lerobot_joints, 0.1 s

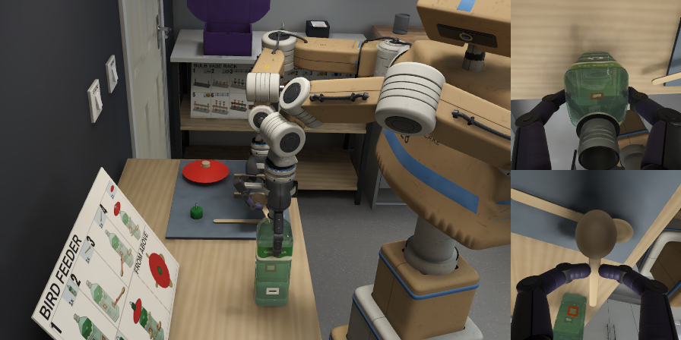R joints 91 35 -98 105 -69 3 -23, 379 -182 72, 0 24 -97, -100 -4 -1, 8, tips 0 -14 130, 0 11 131. L joints 117 -11 -125 70 -59 38 -111, 432 41 160, 0 -1 -100, -25 -97 1, 66, tips 0 43 146, 0 -40 147. Torso joints 549. Base. Camera 734 849 812, -26 -83 -50, -96 28 3
{"right_j1.pos": 90.8, "right_j2.pos": 35.5, "right_j3.pos": -98.2, "right_j4.pos": 104.8, "right_j5.pos": -69.1, "right_j6.pos": 2.8, "right_j7.pos": -23.1, "right_grip.pos": 6, "right_thumb_x.pos": 0.0, "right_thumb_y.pos": -14.1, "right_thumb_z.pos": 130.1, "right_index_x.pos": 0.0, "right_index_y.pos": 10.7, "right_index_z.pos": 130.9, "left_j1.pos": 117.4, "left_j2.pos": -11.3, "left_j3.pos": -125.2, "left_j4.pos": 69.8, "left_j5.pos": -58.9, "left_j6.pos": 38.0, "left_j7.pos": -110.9, "left_grip.pos": 53, "left_thumb_x.pos": 0.0, "left_thumb_y.pos": 43.1, "left_thumb_z.pos": 145.7, "left_index_x.pos": 0.0, "left_index_y.pos": -40.0, "left_index_z.pos": 146.7, "t1.pos": 548.8, "forward.pos": 0.0, "left.pos": 0.0, "turn_left.pos": 0.0}

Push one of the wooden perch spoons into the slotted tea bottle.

{"right_j1.pos": 88.4, "right_j2.pos": 34.6, "right_j3.pos": -95.8, "right_j4.pos": 107.9, "right_j5.pos": -67.9, "right_j6.pos": -2.3, "right_j7.pos": -7.5, "right_grip.pos": 0, "right_thumb_x.pos": 0.0, "right_thumb_y.pos": -10.1, "right_thumb_z.pos": 127.9, "right_index_x.pos": 0.0, "right_index_y.pos": 6.1, "right_index_z.pos": 128.3, "left_j1.pos": 117.2, "left_j2.pos": -11.4, "left_j3.pos": -125.3, "left_j4.pos": 69.8, "left_j5.pos": -58.8, "left_j6.pos": 37.8, "left_j7.pos": -110.9, "left_grip.pos": 41, "left_thumb_x.pos": 0.0, "left_thumb_y.pos": 37.7, "left_thumb_z.pos": 145.3, "left_index_x.pos": 0.0, "left_index_y.pos": -31.3, "left_index_z.pos": 146.1, "t1.pos": 548.7, "forward.pos": -0.1, "left.pos": 0.0, "turn_left.pos": 0.0}
